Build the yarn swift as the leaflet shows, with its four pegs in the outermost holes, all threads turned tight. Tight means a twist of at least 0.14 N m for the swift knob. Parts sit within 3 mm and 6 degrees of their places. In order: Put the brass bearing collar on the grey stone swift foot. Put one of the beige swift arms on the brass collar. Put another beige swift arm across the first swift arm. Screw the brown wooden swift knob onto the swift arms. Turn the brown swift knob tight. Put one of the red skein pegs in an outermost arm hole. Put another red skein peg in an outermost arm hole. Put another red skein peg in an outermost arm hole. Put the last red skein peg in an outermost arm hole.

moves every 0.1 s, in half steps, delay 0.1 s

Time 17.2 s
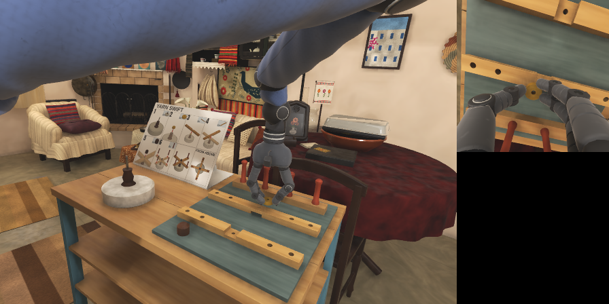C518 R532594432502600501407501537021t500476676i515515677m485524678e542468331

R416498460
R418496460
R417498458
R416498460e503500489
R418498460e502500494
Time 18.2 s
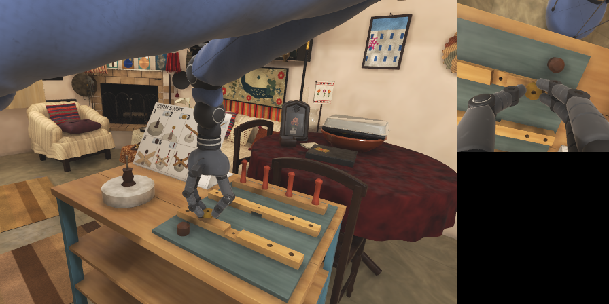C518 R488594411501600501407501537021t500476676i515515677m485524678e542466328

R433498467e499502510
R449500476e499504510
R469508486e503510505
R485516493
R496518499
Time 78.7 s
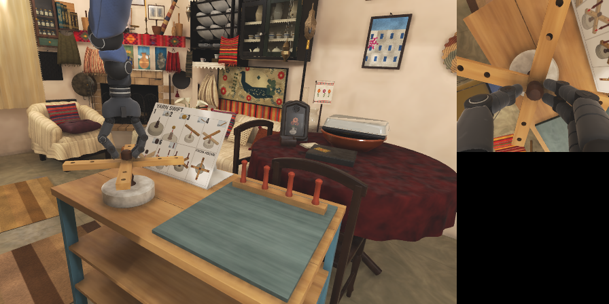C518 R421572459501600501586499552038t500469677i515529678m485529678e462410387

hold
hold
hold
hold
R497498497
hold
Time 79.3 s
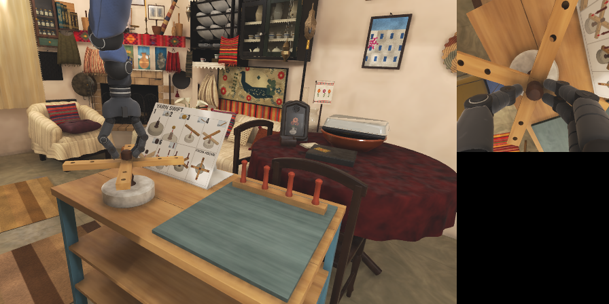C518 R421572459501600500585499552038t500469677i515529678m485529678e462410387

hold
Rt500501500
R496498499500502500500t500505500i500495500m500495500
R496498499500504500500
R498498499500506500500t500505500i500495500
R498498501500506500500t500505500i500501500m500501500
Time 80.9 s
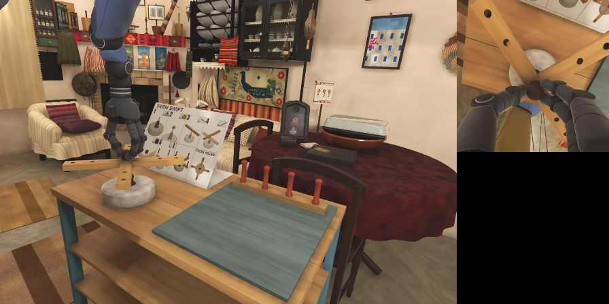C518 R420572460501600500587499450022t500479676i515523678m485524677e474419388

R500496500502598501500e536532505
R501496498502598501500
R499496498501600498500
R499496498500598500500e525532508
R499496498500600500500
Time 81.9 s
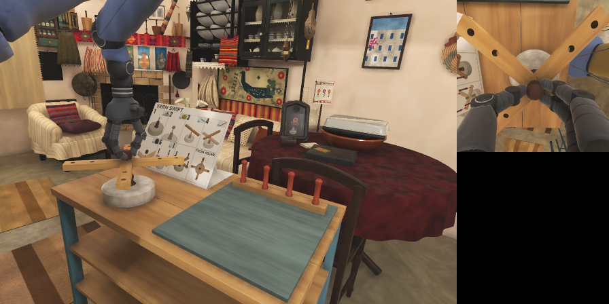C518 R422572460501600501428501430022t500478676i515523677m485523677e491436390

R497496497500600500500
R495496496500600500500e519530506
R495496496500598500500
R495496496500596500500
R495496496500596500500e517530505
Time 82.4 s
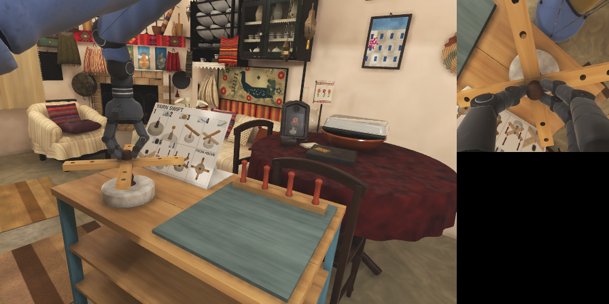C518 R422572459501600500401501517022t500478676i515523677m485523677e496444391

R494496498500598500500
R494496498500598500500e513528506
R494496498500596500500
R494496500500596500500
R494496500500594500500e511528505
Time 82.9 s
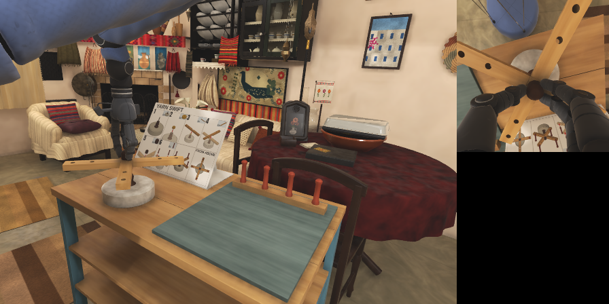C518 R422572459501600500453500588022t500478676i515523677m485523677e500452393

R494496500500594500500
R496496501502572501500
R496496501502536501500
hold
hold
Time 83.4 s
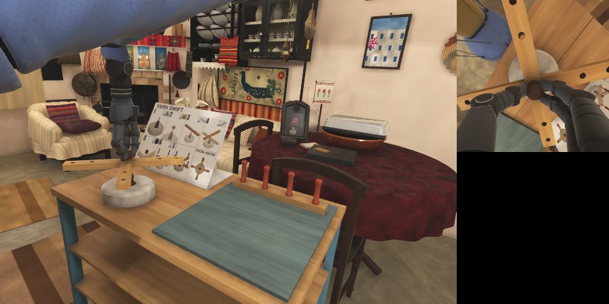C518 R421572459500600500503500600022t500478676i515523677m485523677e502456393

R498496501501496498500t500520491i500485495m500486495e492482498
R498496501501494498500t500507498i500495499m500495499e487470496
R498496501500492500500t500499500i500501500m500501500e487470494
R498496501500490500500t500498500i500502500m500502500e489476495
R498496501500484500500t500497500i500503500m500503500e493484496
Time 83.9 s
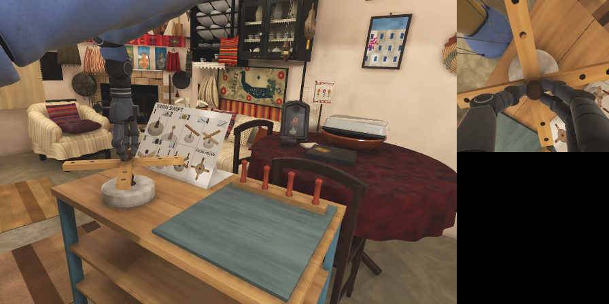C518 R421572459501600500497500600027t500475677i515525678m485525678e499450392

R498498499500472500500t500497500i500504500m500504500
R498498499500444500500t500494500i500504500m500505500
R498498499500418500500m500503500e489478497
R499498502498408499500t500497500
R499498502498406499500e484474497
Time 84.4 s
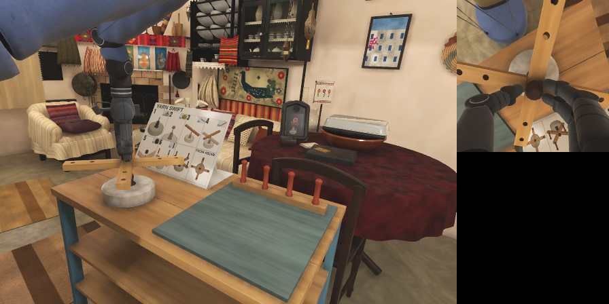C518 R422572459501600500443500582038t500469677i515529678m485529678e496444392

R498498501500408500500e497492497
R498498501500410500500
R500500500500412500500
R498498501500408500500e484476497
R496498501500402500500
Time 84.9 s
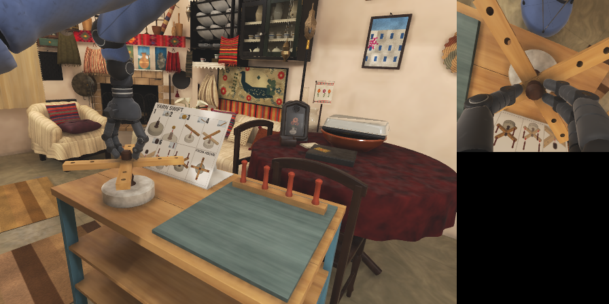C518 R422572460501600500400501500038t500469677i515529678m485529678e493440391

R495496503501400498500
R497498503501402498500e476472497
R498498501498400499500
R496498501498400499500e476472497
R495498503500400500500
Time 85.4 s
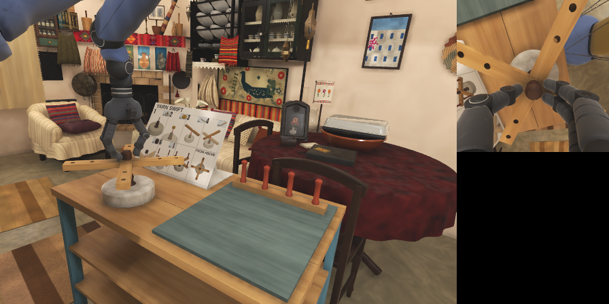C518 R422572460501600500441501419038t500469677i515529678m485529678e486431390

R493498502500400500500e474470496
R496498499500402500500
R496496499500402500500e474472496
R496498499500400500500
R494498500500402500500e470472497
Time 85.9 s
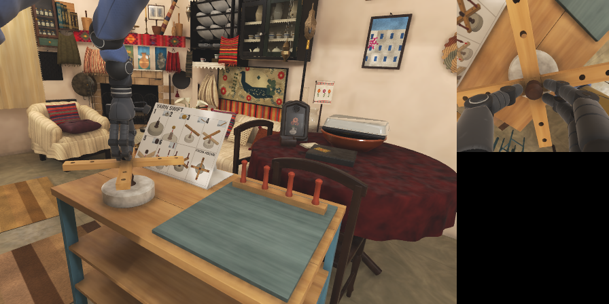C518 R421572460501600500530500405038t500469677i515529678m485529678e478423389

R494498500500400500500
R494496498500400500500
R497498497500400500500e466474496
R497498497498400499500
R496498499498400499500
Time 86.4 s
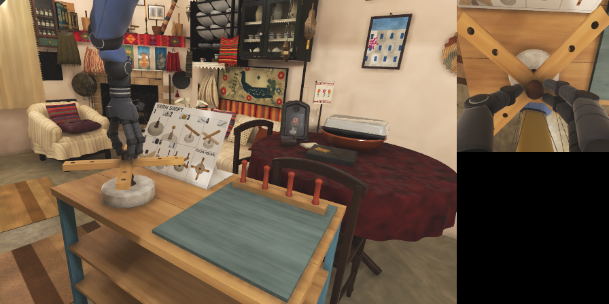C518 R420572460501600500591499459038t500469677i515529678m485529678e468415388

R496498499500400500500e465476498
R499498498500400500500
R499498496500402500500e464478495
R497498497500414500500
R499498498500450500500
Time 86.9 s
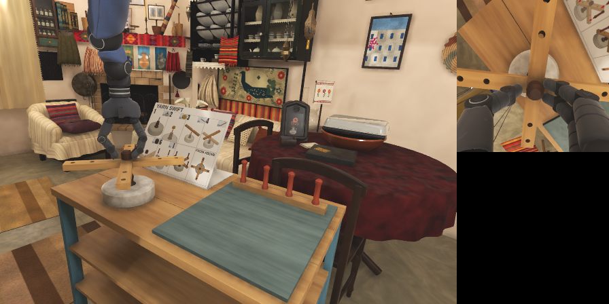C518 R420572459501600501586498551038t500469677i515529678m485529678e458408387

hold
hold
hold
hold
R496498499500502500500t500506500i500495500m500496500
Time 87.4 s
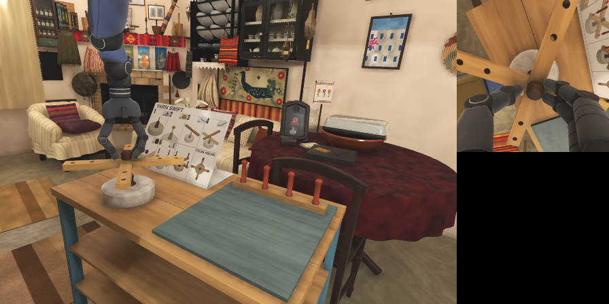C518 R421572459501600501585499553038t500469677i515529678m485529678e458408386

R496498501500504500500e522514504
R498498501500506500500t500506500i500495500m500496500e532522505
R498498499500506500500t500506500i500501500m500501500e530520505
R498498499500506500500t500505500i500501500m500501500e517514505
R496498499500510500500t500505498i500496499m500497499
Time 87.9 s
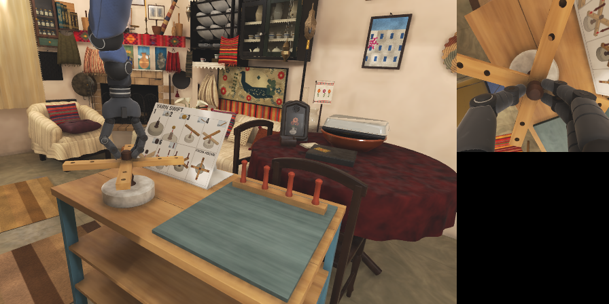C518 R421572459501600501587499549027t500477677i515526678m485527678e463411387

R496498499500520500500t500514494i500487497m500488497
R498498501500536500500t500523489i500479493m500480494
R498498501500562500500t500525488i500478492m500479493
R498496501500586500500t500526488i500478492m500480493
R498496501500596500500i500478492e533528508
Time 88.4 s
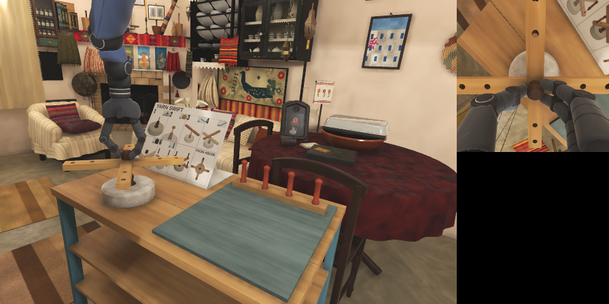C518 R420572460500600501600500494022t500479676i515524678m485524677e469415387

R499496502500598500500
R499496502501596498500
R500496500500598500500e531532507
R500496500500600500500
R501496498500598500500
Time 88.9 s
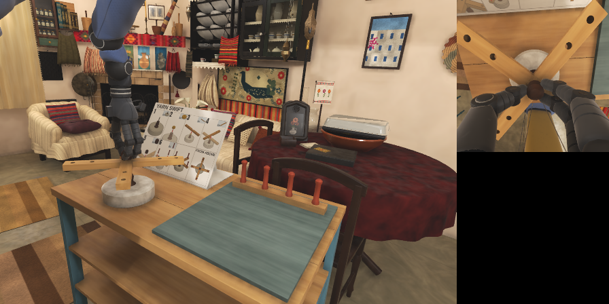C518 R421572461501600500563500422022t500479676i515524678m485523677e478423389

R499496498500598500500e532532505
R499496498500600500500
R499496498501598498500
R499496496500598500500e525532506
R499496496500598500500
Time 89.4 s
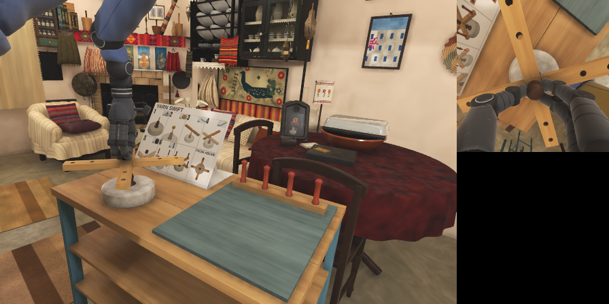C518 R422572461501600500476501403022t500479676i515523678m485523677e486431390

R497496495500600500500
R497496495500598500500e524532505
R497496495500596500500
R495496494500598500500
R495496496500598500500e520530504
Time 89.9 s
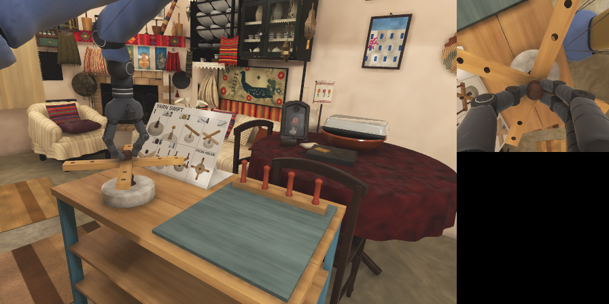C518 R422572460501600500404501471022t500479676i515523678m485523677e493440391

R495496496500598500500
R495496496500592500500e506510502
R495496496500588500500
R492496498500590500500e511518503
R494496498500594500500e515526505
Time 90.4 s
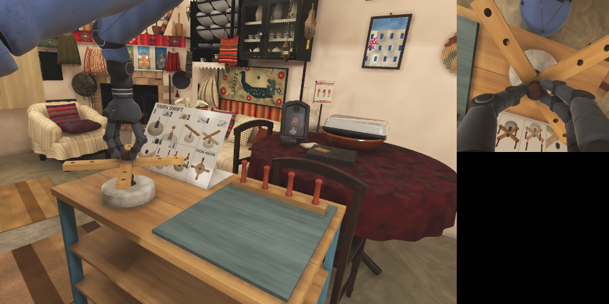C518 R422572459501600500416501555022t500479676i515523678m485523677e496445391

R494496498500596500500
R494496500502598501500e515532505
R494496500502598499500
R494496500500596500500
R496496501500580500500e511524503
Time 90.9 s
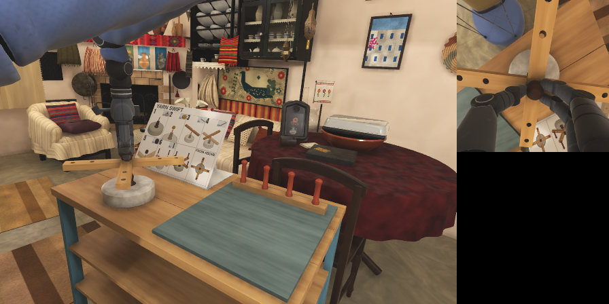C518 R421572459501600500483500599022t500479676i515523678m485523677e500453393

R496496501500542500500
R496496501500512500500
hold
R498496501
Rt500516494i500487496m500488497
R498496501501496498500t500503499i500498499m500498499
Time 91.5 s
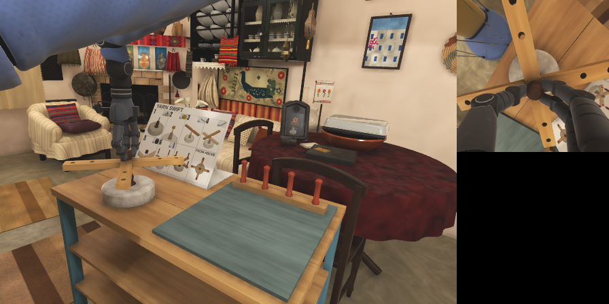C518 R421572459500600500502500600022t500479676i515523678m485523677e501454393

R498496501501494498500t500499500i500501500m500501500
R498496501500494500500t500498500i500502500m500503500
R498498501500490500500t500497500i500503500m500504500
R498498499500480500500t500494500i500505500m500505500
R498498499500464500500t500493499i500504500
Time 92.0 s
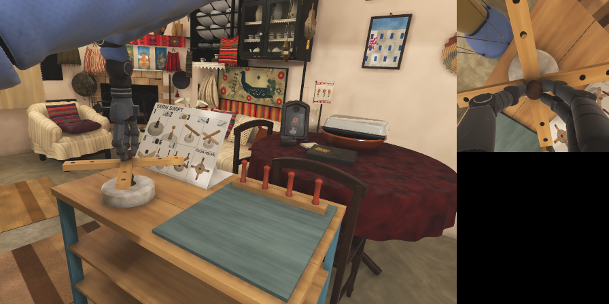C518 R421572459501600500495500600030t500474677i515527678m485527678e500453393

R498498499500436500500t500495500i500502500m500502500e493482496
R498498499500414500500t500498500
R498498501500406500500e487474496
R499498502498406499500
R499498502500406500500
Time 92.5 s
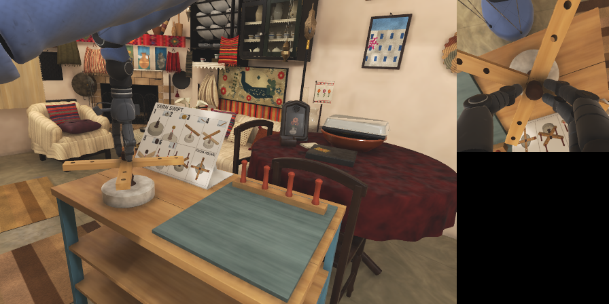C518 R421572459501600500432500573038t500469677i515529678m485530678e497446392

R499498502500406500500e485474495
R498498501500406500500
R496498501501404498500
R496498501501404498500e480472498
R497498503498404499500
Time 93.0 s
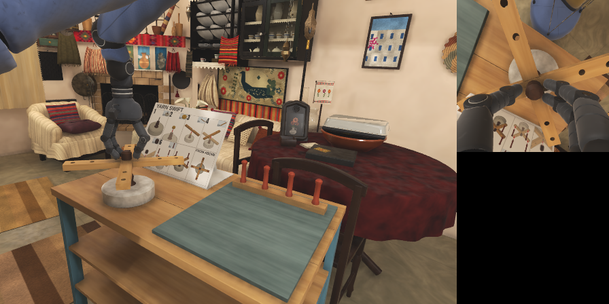C518 R422572460501600500402501483038t500469677i515529678m485530678e492439391

R497496503498402499500e480472496
R496498501500400500500
R496498501500400500500e476470495
R496498501500400500500
R494496500500402500500e474472496
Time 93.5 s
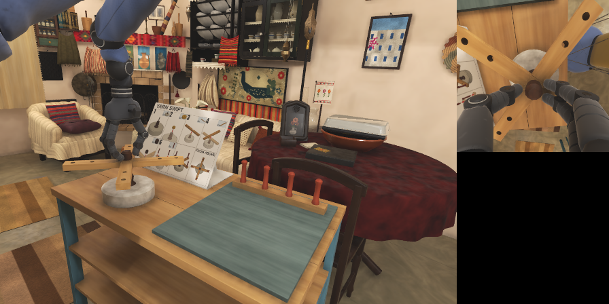C518 R421572460501600500455501411038t500469677i515529678m485530678e485430390

R496498501500400500500
R496498501500400500500e471472498
R494500498500402500500
R494498498500400500500
R496498499498400499500e468472496
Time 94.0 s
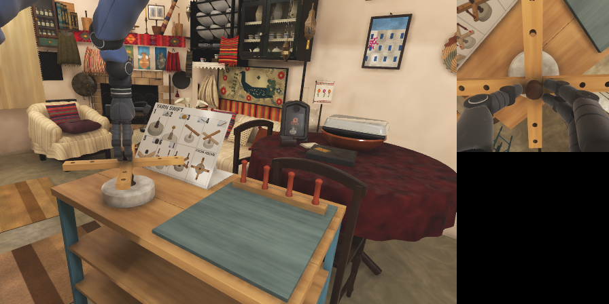C518 R421572460501600501537500407038t500469677i515529678m485530678e478423389

R496496499500402500500
R494498498500402500500e468472496
R494498498500400500500
R497498497500400500500
R499498498500400500500e464476495
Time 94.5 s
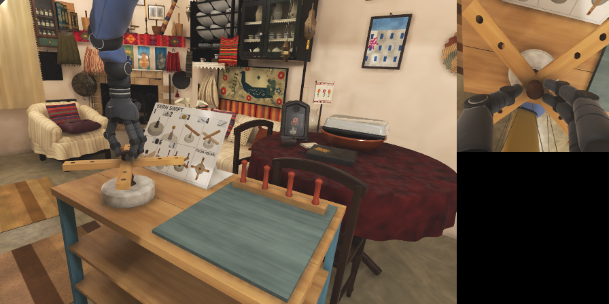C518 R420572460501600501599499485038t500469677i515529678m485530678e468414388

R499498498498400499500
R497498497498402499500
R496498499500428500500
R498498499500468500500e490494499
hold
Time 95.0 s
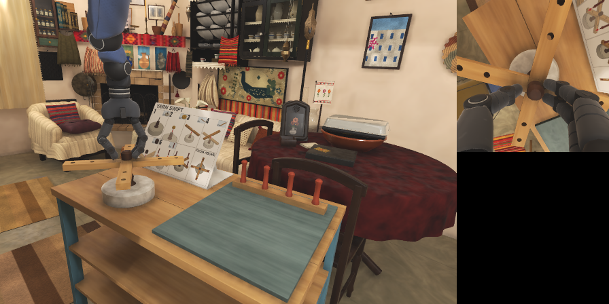C518 R420572459501600501585499552038t500469677i515529678m485530678e459409387

hold
Rt500501500i500499500
Rt500505500i500495500m500496500
hold
Rt500505500i500495500m500496500
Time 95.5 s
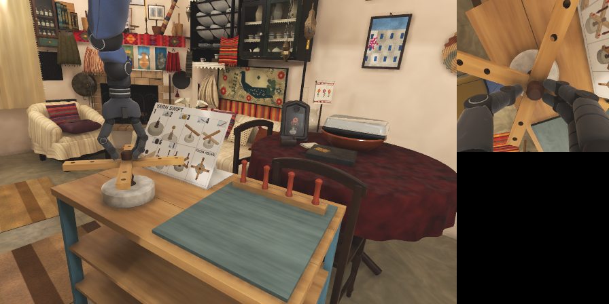C518 R421572459501600500585499553034t500471677i515527678m485528678e459409387

Rt500505500i500495500m500496500
Rt500505500i500499500m500501500
Rt500505500m500501500
Rt500505498i500494498m500495499
Rt500514494i500485495m500486496
Rt500523489i500478492m500478493
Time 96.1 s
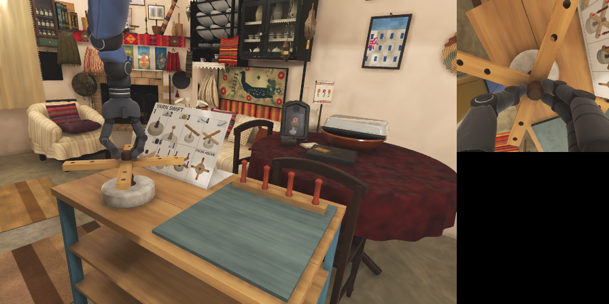C518 R421572459501600500585499553023t500478676i515522678m485524678e459409387

Rt500525488i500477491m500478492
R496498499500526500500t500526488m500478492
R496496499500568500500i500478492e530518505
R498496501502592501500
R498498501502600501500e542530506
R498496499500602500500
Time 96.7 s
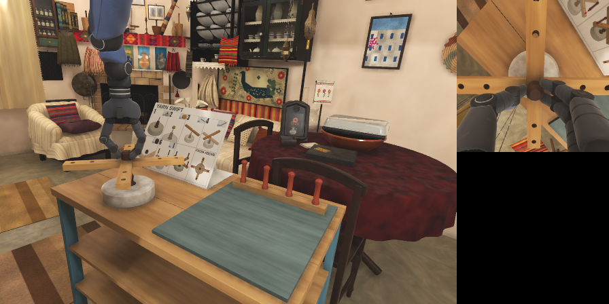C518 R420572460501600501600499504022t500479676i515522678m485524678e466413388

R498496499500602500500
R498498499500602500500e540532506
R498496499502602501500
R499496498502602501500
R499496498500602500500e533532508
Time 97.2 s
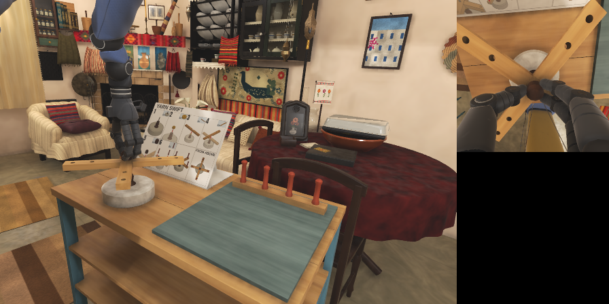C518 R421572461501600501562500421022t500479676i515522678m485524678e477422389

R497496497500602500500
R497496497500602500500
R497496497500602500500e532534505
R497496497500602500500
R497496497500604500500e527534506
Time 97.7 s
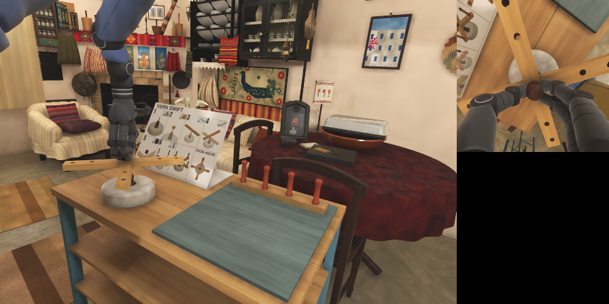C518 R422572460501600500472501404022t500478676i515521678m485523678e486430390

R497496497500602500500
R497496497501600498500
R496496499501598498500e521532506
R496496499500596500500
R496496499500596500500e522530504
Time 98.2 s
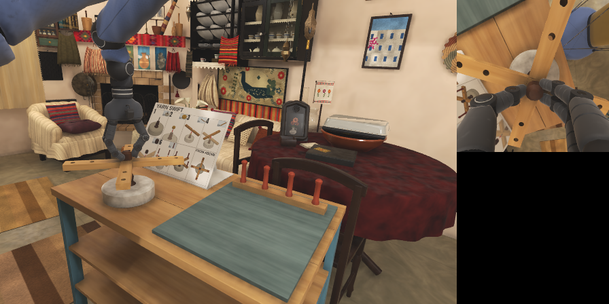C518 R422573460501600500406501466022t500478676i515521678m485523678e492439391

R496496499500598500500
R494496498500598500500e517530505
R494496498500596500500
R496496499501596498500
R496496499501596498500e515528505
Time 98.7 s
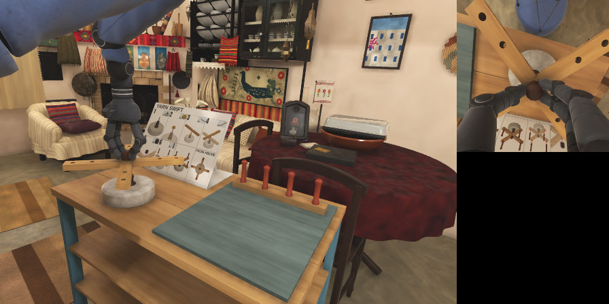C518 R422573459501600500415501553022t500478676i515521678m485523678e497447392

R496496501502596501500
R496496501502588501500e514526502
R498496501500552500500
R499496502500520500500
Ri500482493
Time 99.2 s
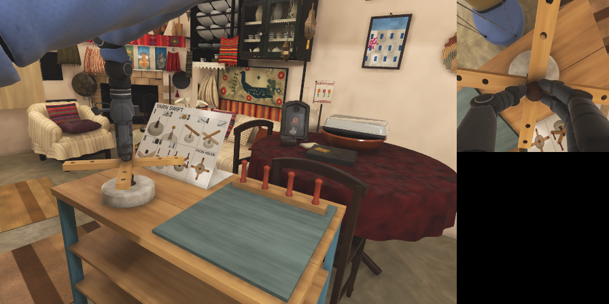C518 R421573459501600500467500594021t500478676i515519678m485524678e499451393

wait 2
R501494502t500519492i500488495m500484495
Rt500506498i500496499m500495499
Rt500499500i500501500m500501500
Rt500498500i500502500m500502500
Rt500497500i500503500m500503500
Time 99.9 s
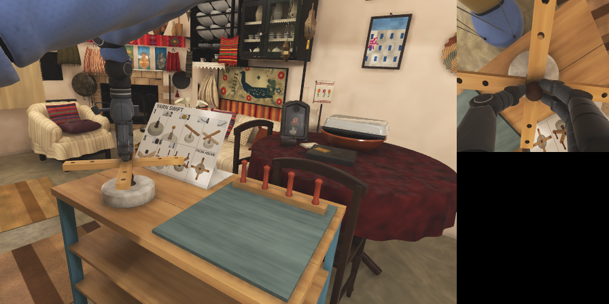C518 R421572459500600501468500595027t500475677i515523678m485526678e500451392

Rt500497499i500504499m500504499
Rt500494500i500507499m500504500
Rt500495500i500507499m500502500
Rt500500501i500501500m500499500
R496486499t500503500i500497500
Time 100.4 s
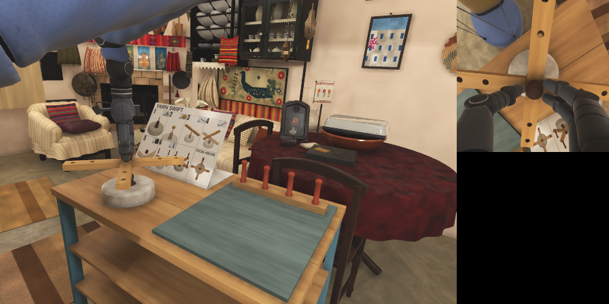C518 R421572459501600501468500595036t500471677i515529678m485529678e500451392

R498472499t500501500i500500501m500500501
R513460504500494500500t500504499i500498500m500497500
R537456509498488499500t500513496i500491498m500490498e503458470
R564464515498480499500t500501500i500499500m500499500e499436456
R588474520500472500500i500500501m500500501e511450451
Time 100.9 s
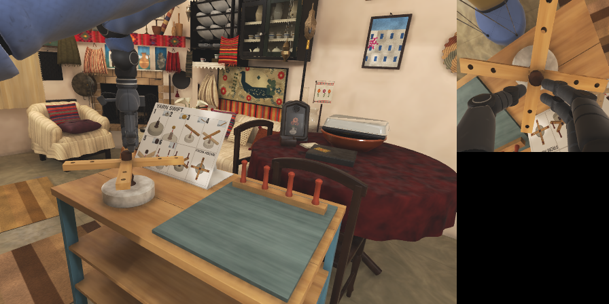C518 R430563461501600500460500592021t500479674i515523677m485523677e500441385

R602486523500468500500i500503501e526478456
R607494526500468500500e529494465
R605502526501468498500e525502472
R601510524501468498500e523506478
R599514524501468498500e530524484
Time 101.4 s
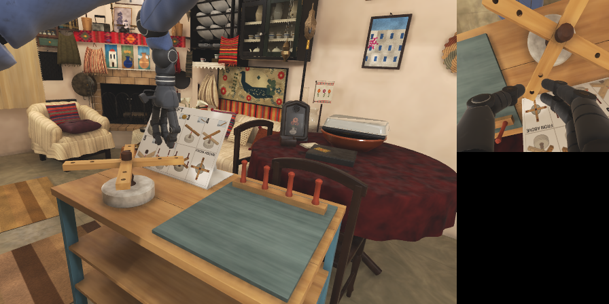C518 R461563468500600500432500573030t500473676i515526678m485526679e506438376

R603514525501468498500e529526488
R603518525501468498500e519520491
R603516527501468498500e512512495
R599518524501470498500e509512498
R601516524501470498500e506512502
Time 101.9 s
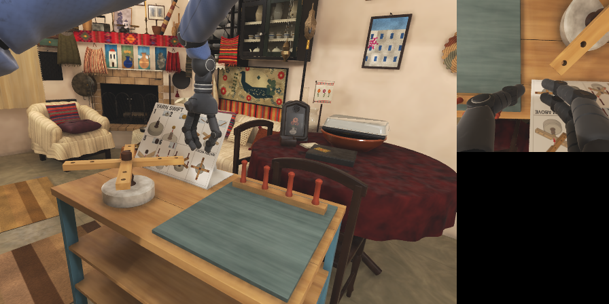C518 R490568474500600499413500550030t500473676i515526678m485526679e512443373

R601516524501468498500e505514506
R601516526502468499500e503516511
R595516525502470499500e502520513
R586514520501474498500e506532514
R562510515501480496500e512538514
